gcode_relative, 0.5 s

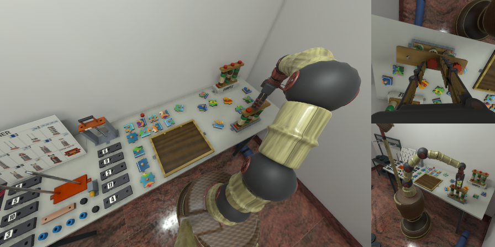R 521 -381 218, 1 0 -100, -55 84 0, 42. Base. Head -9 56. Camera 46 176 824, 55 -9 -83, -16 -99 0

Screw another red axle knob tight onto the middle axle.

G91 G1 X-0.4 Y-0.2 Z0.1 A-0.3 B0.2 C58.3 S41.9
